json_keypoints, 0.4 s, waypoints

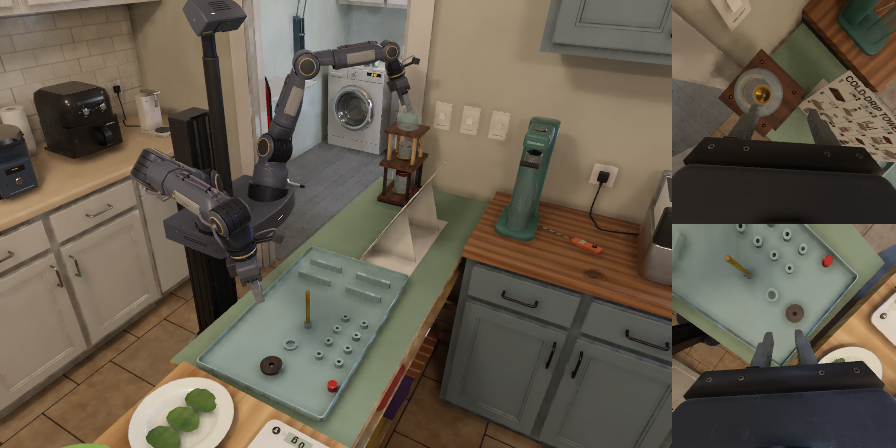R 513 -497 1097, 14 14 -98, 70 -71 0, 31. L 462 538 1289, 30 24 -92, 63 -78 1, 70. Base. Camera 1092 -1173 1817, -41 75 -51, 87 49 2
{"right": {"points": [495.8, -514.1, 1214.9, 495.3, -479.2, 1097.3, 530.8, -515.2, 1097.4]}, "left": {"points": [426.0, 509.3, 1400.4, 490.3, 502.7, 1289.7, 433.5, 572.5, 1289.2]}, "base": [0.0, 0.0, 0.000]}

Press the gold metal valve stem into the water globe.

{"right": {"points": [495.7, -514.4, 1214.8, 495.3, -479.5, 1097.3, 530.8, -515.4, 1097.3]}, "left": {"points": [437.4, 372.3, 1350.7, 490.1, 365.0, 1240.1, 470.1, 412.9, 1239.5]}}
